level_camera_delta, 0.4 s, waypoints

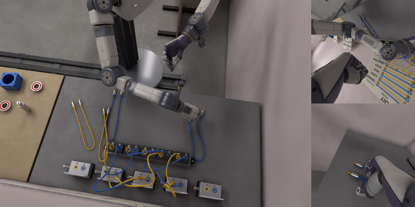R 181 1155 437, 17 95 26, 89 -4 -45, 15, tips 17 25 106, 17 66 108, 6 44 74, -10 40 66, -21 39 60. L 63 853 520, -16 -4 -99, 85 -50 -12, 0, tips 14 -46 122, 22 -51 126, 4 -49 125, -13 -51 122, -28 -53 109. Base. Camera 1184, -1 92 38, 100 1 0

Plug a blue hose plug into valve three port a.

R506512506500500500494t500505499i501496499m501500500r501500500l500501500 L501500501500500500501t504479489i497516493m501505497r500499500l500500500 B501500500
